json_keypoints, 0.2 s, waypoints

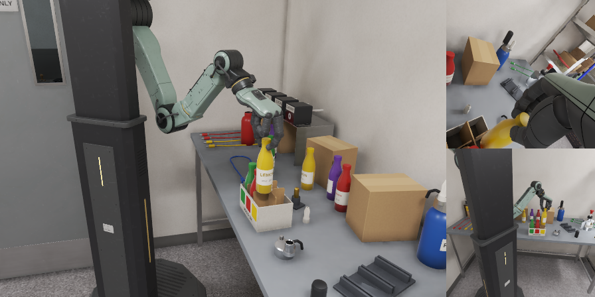R -109 -566 284, -1 -5 -100, -36 -93 5, 14, tips 20 39 148, 31 70 149, 8 75 149, -14 52 67. Base. Camera -1008 -778 590, 88 34 -33, 36 -93 0
{"arm": {"points": [-107.0, -560.3, 404.0, -102.5, -549.9, 283.4, -114.9, -581.5, 285.0], "thumb": [19.7, 39.3, 147.6], "index": [31.3, 70.1, 149.5], "middle": [7.6, 74.6, 149.4], "ring": [-13.8, 52.0, 67.0]}, "base": [0.0, 0.0, 0.000]}

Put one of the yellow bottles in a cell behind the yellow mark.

{"arm": {"points": [-108.3, -561.7, 398.9, -106.4, -557.9, 278.5, -113.7, -576.5, 279.5], "thumb": [22.3, 60.0, 140.4], "index": [28.6, 57.5, 144.6], "middle": [7.9, 64.8, 145.4], "ring": [-13.8, 51.3, 67.4]}}
